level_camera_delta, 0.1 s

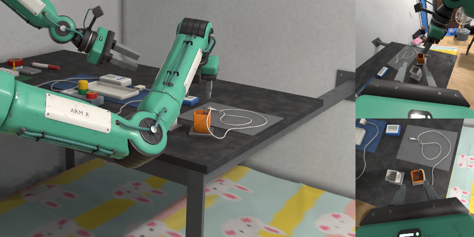R 64 438 1553, 8 86 50, 99 1 -17, 50. L -112 364 1591, 91 41 11, -7 40 -91, 40. Camera 570, 1 31 95, 100 -2 0

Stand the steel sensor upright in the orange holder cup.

R496470483 L500500500
